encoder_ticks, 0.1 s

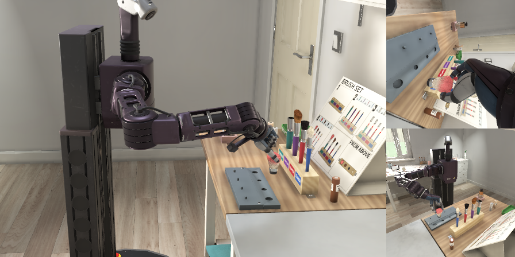R joints 79 78 -74 97 124 -55 -103, 508 -297 133, 64 8 -77, -12 99 0, 23, tips 13 14 104, 13 63 106, 6 37 55, -8 33 50, -18 33 45. Torso joints 558. Base. Camera 351 -1564 637, -5 95 -32, 100 6 1
2941,2935,1202,3151,3463,1420,880,23,13,14,104,13,63,106,6,37,55,-8,33,50,-18,33,45,558,0,0,2048

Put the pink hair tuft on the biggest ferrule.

3043,2877,1185,3181,3404,1402,1026,9,14,21,104,13,55,104,6,37,55,-8,34,50,-18,34,44,559,0,0,2048
